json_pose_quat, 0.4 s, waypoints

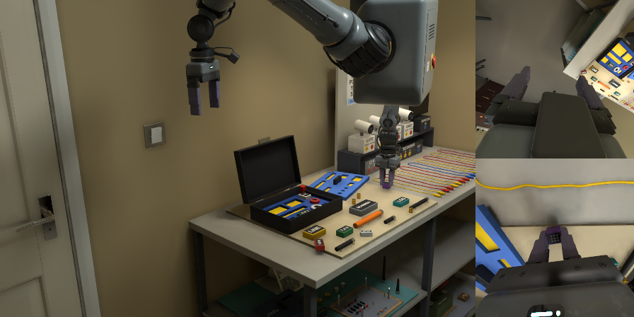R 114 -652 40, 0 0 -100, -98 21 0, 27. L 448 291 545, 0 0 -100, 0 -100 0, 94. Base. Camera -228 1445 803, 43 -85 -29, -90 -44 -4
{"right": {"position": [0.114, -0.652, 0.040], "rotation": [0.001, -0.628, 0.778, 0.001], "gripper": 0.027}, "left": {"position": [0.448, 0.291, 0.545], "rotation": [0.000, -1.000, 0.000, 0.000], "gripper": 0.094}, "base": [0.000, 0.000, 0.000]}

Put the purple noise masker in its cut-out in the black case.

{"right": {"position": [0.185, -0.523, 0.099], "rotation": [-0.001, -0.600, 0.800, 0.000], "gripper": 0.016}}
